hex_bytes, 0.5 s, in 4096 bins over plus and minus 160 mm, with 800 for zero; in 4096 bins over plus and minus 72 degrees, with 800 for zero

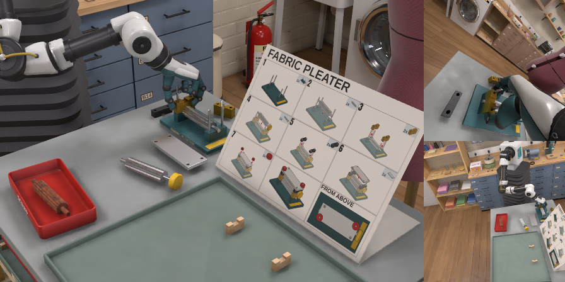R -74 722 1372, 4 100 -4, 89 -2 46, 46, tips 15 16 124, 24 83 126, 6 72 124, -10 43 56, -22 42 51. Base. Camera 786, 0 52 85, 100 0 0

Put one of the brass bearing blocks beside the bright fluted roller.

7E980D6DF80080080042C7FD74880180B8B28028018CD80C8017F28377FC7F3826800800800
